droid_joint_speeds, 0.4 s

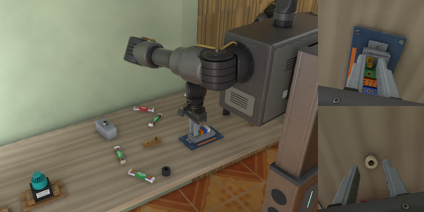R joints 90 37 -124 98 -57 -5 -113, 498 -303 48, 0 0 -100, 99 -11 0, 38. L joints 85 9 -120 130 -68 -23 111, 314 118 63, 0 0 -100, 99 -11 0, 19. Torso joints 775. Base. Camera -515 884 858, 70 -50 -51, -59 -81 -3

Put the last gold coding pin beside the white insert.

[0.00, 0.00, 0.00, 0.00, 0.00, 0.00, 0.00, 0.66, 0.07, 0.44, 0.00, -0.10, 0.09, 0.09, -0.55, 0.77, 0.000, 0.000, 0.000, 0.000]
